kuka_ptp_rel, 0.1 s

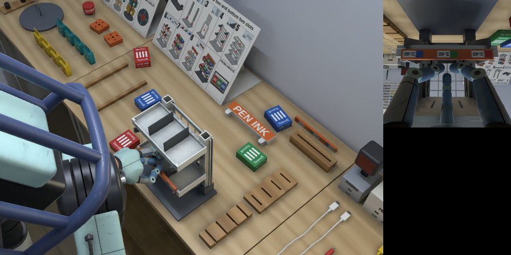R joints -69 31 113 95 -53 -103, 352 423 1017, 79 -2 -61, 32 86 39, 12, tips 0 -14 147, 12 7 147, -12 7 147. Torso joints 298. Base. Camera -11 -186 2062, 39 48 -79, 77 -64 -1

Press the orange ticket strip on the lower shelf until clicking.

PTP_REL {A1 0.21, A2 0.13, A3 0.03, A4 -0.19, A5 0.33, A6 0.24}
GRIP(12.2)
